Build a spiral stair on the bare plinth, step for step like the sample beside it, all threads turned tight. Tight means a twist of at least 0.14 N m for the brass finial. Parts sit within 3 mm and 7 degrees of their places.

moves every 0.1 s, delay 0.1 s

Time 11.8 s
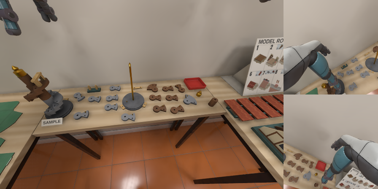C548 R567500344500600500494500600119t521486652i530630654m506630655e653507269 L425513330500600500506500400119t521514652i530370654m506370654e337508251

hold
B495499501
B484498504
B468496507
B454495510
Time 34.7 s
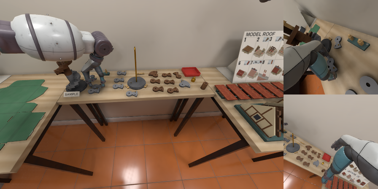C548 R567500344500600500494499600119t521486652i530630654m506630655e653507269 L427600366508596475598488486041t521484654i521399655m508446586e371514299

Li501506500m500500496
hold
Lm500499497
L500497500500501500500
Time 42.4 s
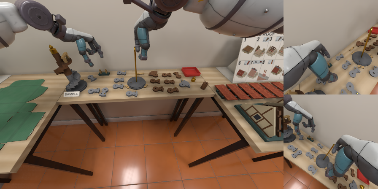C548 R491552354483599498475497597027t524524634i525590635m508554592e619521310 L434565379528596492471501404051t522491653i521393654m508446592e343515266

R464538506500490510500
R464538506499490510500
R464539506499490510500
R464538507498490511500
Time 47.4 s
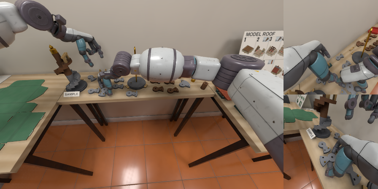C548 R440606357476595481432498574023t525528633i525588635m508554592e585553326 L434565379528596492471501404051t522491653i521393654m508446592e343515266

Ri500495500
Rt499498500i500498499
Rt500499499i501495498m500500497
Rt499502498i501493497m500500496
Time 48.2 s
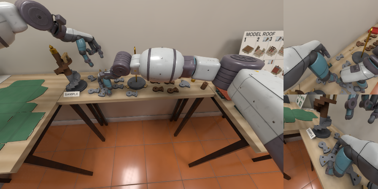C548 R440606357476595481432498574017t525531632i526584635m509554587e585553326 L434565379528596492471501404051t522491653i521393654m508446592e343515266

Rm500500496
hold
Rm500500496
hold
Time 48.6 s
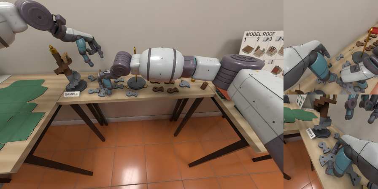C548 R440606357476595481432498574017t525532633i525584635m509555582e585553326 L434565379528596492471501404051t522491653i521393654m508446592e343515266

R500496500
R501487500m500501498
R508474498500502500500t499504499i501494498e509483500
R518464496500505500500t499502499i500496499e519478497
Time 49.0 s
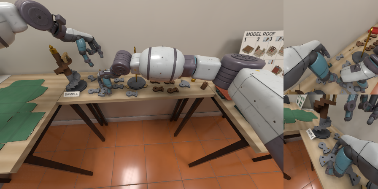C548 R441603356476595481432498574018t525531633i525584635m509555579e586550326 L434565379528596492471501404051t522491653i521393654m508446592e343515266

R528459494500509500500m500500501e526475494
R535461491500511500500
R538462491500512500500t500503499i501494498
R539463491499512499500t500504498
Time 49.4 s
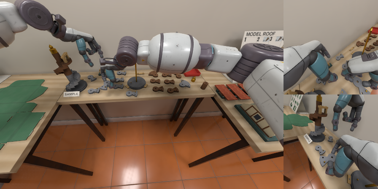C548 R453586354473595485443497582018t524531633i525584636m509555579e599540322 L434565379528596492471501404051t522491653i521393654m508446592e343515266

R539463492499512499500t500505498i501493497m500500499
R538463492499511499500t500506498i501492497
R538463491499511499500
R538462491499512499500e528475483
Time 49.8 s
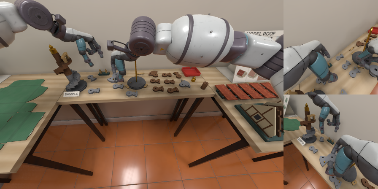C548 R469571350471595489458497591018t524531633i525584635m509555579e612532315 L434565379528596492471501404051t522491653i521393654m508446592e343515266

R538462495499513499500e524474483
R537460501499514499500e523474483
R532462512499515499500
R525464524499516499500
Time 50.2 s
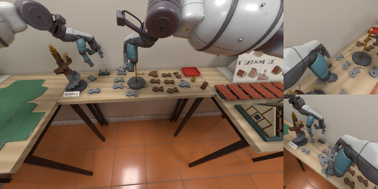C548 R485555349470595495477498597018t524531633i525584635m509555579e622522308 L434565379528596492471501404051t522491653i521393654m508446592e343515266

R514469537499516499500
R504476545500515499500
R497486543500512499500e478486513
R495494536500510499500
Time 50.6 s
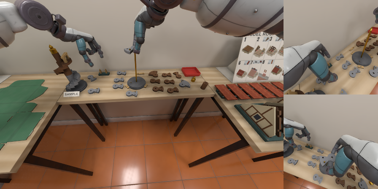C548 R490543364469595501499499600018t524531633i525584635m509555579e616516311 L434565379528596492471501404051t522491653i521393654m508446592e343515266

R496499525500507499500
R498504514
R500506507501502500500i501493498
R500505503501501500500t500503498i501495498
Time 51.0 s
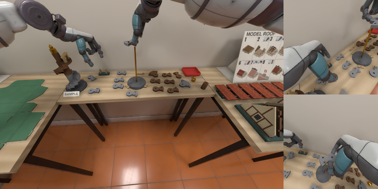C548 R489543373470595502507500600018t524531633i525584635m509555579e613515313 L434565379528596492471501404051t522491653i521393654m508446592e343515266

Rt500502499i501497499m500500501
Rm500500502
hold
Rm500500502
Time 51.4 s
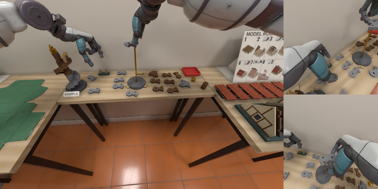C548 R489544374470595503507499600018t525532633i526584636m509555581e612516313 L434565379528596492471501404051t522491653i521393654m508446592e343515266

hold
R500503500500500501500
R500507500500500502500
R500513500
R500518500500501501500
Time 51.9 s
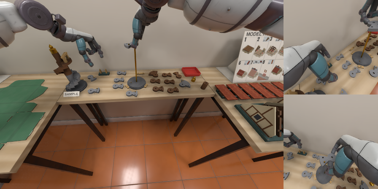C548 R489546374469595503507499600018t525531633i526584636m509555581e613518313 L434565379528596492471501404051t522491653i521393654m508446592e343515266

R500527500
R500535500
R500541500
R500543500e502518500
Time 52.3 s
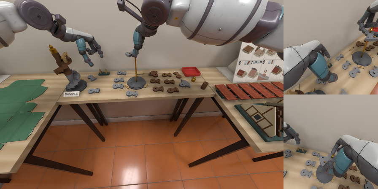C548 R489560374468595503508499600018t525531633i526584636m509555581e614525314 L434565379528596492471501404051t522491653i521393654m508446592e343515266

R500544500
R500543499
R500544499
R499543500
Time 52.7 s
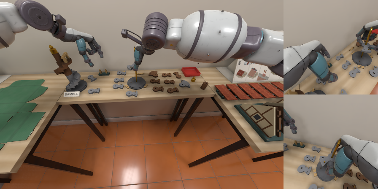C548 R489579374468595503509499600018t524531633i526584636m509555581e615534313 L434565379528596492471501404051t522491653i521393654m508446592e343515266

R499543500
R500542499i500495499e500519499
R500538499i500496499
R500531500t501503499i501495499m500500499
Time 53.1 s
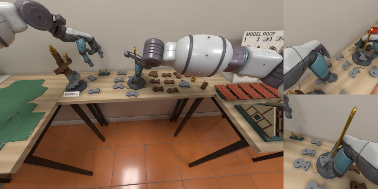C548 R489596374468595503509500600018t524531633i525584636m509555581e615543313 L434565379528596492471501404051t522491653i521393654m508446592e343515266

R500521500i501494498
R500514500t500502499i500496498m500500498
R499507500m500500499
R499504499
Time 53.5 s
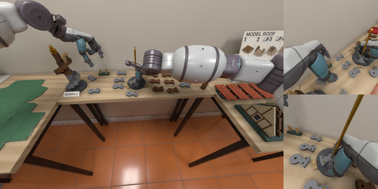C548 R489603374468595503509499600018t525531633i525584635m509555580e615547313 L434565379528596492471501404051t522491653i521393654m508446592e343515266

Rm500500501
Ri501495499
Rt501503499i501494499m500501500
Rt501504499m500500499
Rm500500499
R500501500t500502499i500497499
R500500500t499500500i500501500m500500501
Rt500499500
Ri500501500
Rt500498500i500501500
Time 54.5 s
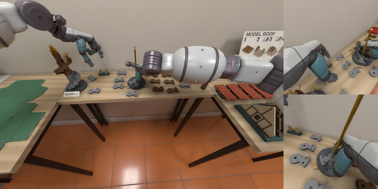C548 R489603374468595503509499600020t525531633i525586635m509556580e615547313 L434565379528596492471501404051t522491653i521393654m508446592e343515266

Rt500497500i500502500
Rt500494500i499505500m500499502
Rt500496500i499505500m500499506
Ri499505500m500500507
Rm500500508 Lt500501500i500499500
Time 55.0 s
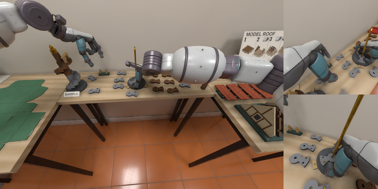C548 R489603374468595503509499600027t525525633i525590635m509555584e615547313 L434565379528596492471501404051t522491653i521393654m508446592e343515266

Rm500500506 Lt500505501i500493501
Rm500500504 Lt500514501i500485500
Rm500500502 Lt500517500i500482499
Lt500517498i500487498
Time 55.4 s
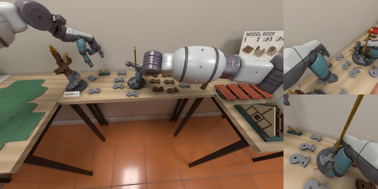C548 R489603374468595503509499600028t524525633i524592635m509555592e615547313 L434565379528596492471501404067t521501654i521381655m508446592e343515266

Ri500499500m500500501 Li500492498
hold
hold
hold
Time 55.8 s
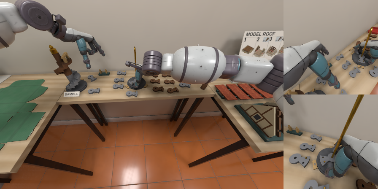C548 R489603374468595503509499600027t524525633i525592635m509555593e615547313 L434565379528596492471501404085t521514652i521370653m508446592e343515266

R501493499i500499500 L499501498t500492501i500503501
R506485499 L498503496500499501500t500488501i500507502
R520478500 L496506492501497503500t500487501i500510502
R535476501 L494508488501496504500t500489500i500510501
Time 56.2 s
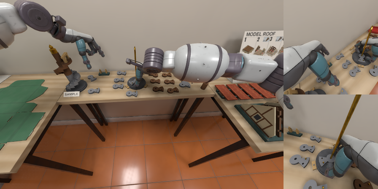C548 R493598374468595504509499600027t525525633i525591635m509555593e619544311 L433567377526596493473501404070t522502653i521377655m508446592e342515264

R542471505 L492511484502495505500t500489500i500510500
R540466509e530480478 L491515481502494506500t500489500i500510500
R537463512e525478480 L490519480502494507500t500491497i500510500
R537464513e523481480 L489520481502494507500t501490491i500510497
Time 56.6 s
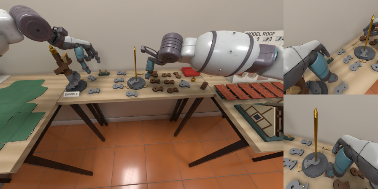C548 R509584377468595504509499600027t525525633i525591635m509555593e631537302 L429573370519598498481502402050t522489653i521391655m508446592e338516258

R536465513e521484481 L490522481501494507500t502489483i501510491
R535465512 L491523482501494506500t502491484i502510486
R530471510 L491524483501495506500i503509484e496503491
R523477508 L491524485500495506500t500497496i501503492e497503494
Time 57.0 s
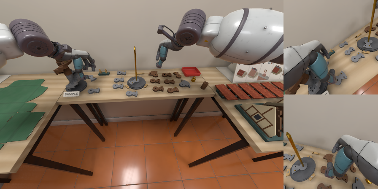C548 R524570382468595504508499600027t525525633i525591635m509555593e638530294 L424583363510599501489503401030t524477635i524406640m508446592e336519253

R515485506 L493523486500495505500i501503495e497505495
R509491504 L494523488500496504500t500497499i500500502
R504496502 L495519491500497504500t500501499i500501498
R502498501 L496517492500498503500t500502502i500500499
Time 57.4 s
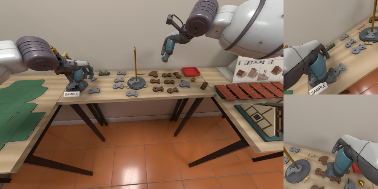C548 R528565383468595503508499600027t525525633i525591635m509555593e640529292 L421592358504600502495502400027t524474633i524408637m508446592e335521251

L497513494500498502500t500500502i500502499m500500499
L498510495500498502500t501500500i500500499m500500501
R500500500 L498506498t500500499m500500501
L499504499t500497498i500503499m500500498
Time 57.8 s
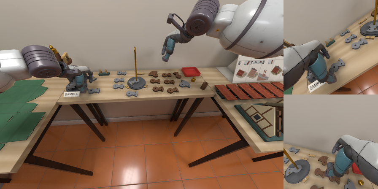C548 R529565384468595503508499600027t525525633i525591635m509555593e640529292 L420597356501600502497502400028t524475634i525408635m508446593e334523251

L500503499t500499499i500501500m500499500
L500503499
L499503499500500501500m500500501
L499502499
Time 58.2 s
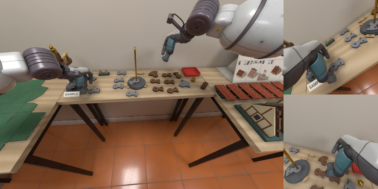C548 R529565384468595504508499600027t525525633i525591635m509555593e640529292 L420598355501600502497502400026t524474633i525410635m508445593e334524251

hold
hold
L500506499
L500513499500499500500
L500519499e501503504
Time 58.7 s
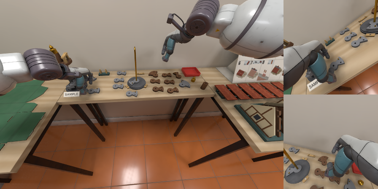C548 R529565384468595504508499600027t525525633i525591635m509555593e640529292 L419600355500600502498502400026t524474633i525410635m508446593e334525251

L500520500
L500516500501500501500
L500511500
L500505500
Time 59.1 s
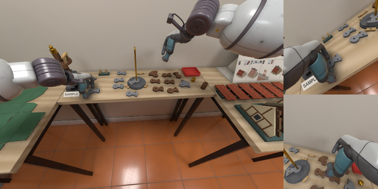C548 R529565384468595503508499600027t525525633i525591635m509555593e640529292 L420607355499600503498503400026t524474633i525410635m508446593e335526253

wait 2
Lt500499501i500501501
Lt500495501i501505501
Lt500492501i501508501
Lt500492500
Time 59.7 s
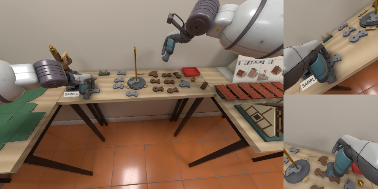C548 R529565384468595504508499600027t525525633i525591635m509555593e640529292 L420607355500600503498503400023t524472633i525412635m508446593e335526253

Lt500499499i500501499m500500499
Lt501497498i501503498m500500496
Lt501496498i501505498
Lm500500496
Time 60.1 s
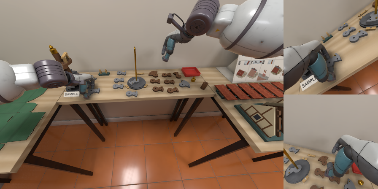C548 R529565384468595504508499600027t525525633i525591635m509555593e640529292 L420607355500600503498503400019t524469632i526415634m508445590e335526253

L500500500t501494499i501506499m500500496
L500494500500499500500m500500496
L502486500500496500500
L504485500500491500500t500493499i500507498m500500496
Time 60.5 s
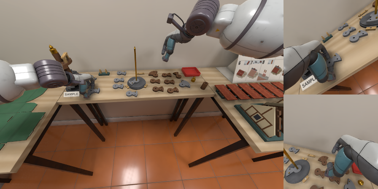C548 R529565384468595503508499600027t525525633i525591635m509555593e640529292 L420606355500600503500503400017t524468633i526415635m508445585e335526252

L507489500500486500500e506491515
L509494501500483500500m500500496
L509497502500481500500
L509500501500481500500t501493498i501507498m500499497
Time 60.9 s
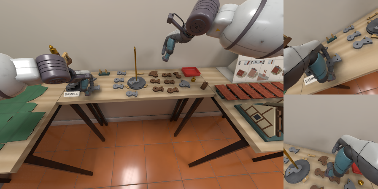C548 R529565384468595504508499600027t525525633i525591635m509555593e640529292 L422601355500600503520503402017t523468633i525416635m509445581e338523260

L509500501500482501500
L509500500499482501500e516493528
L510500501499481500500e517492528
L510500501500481500500
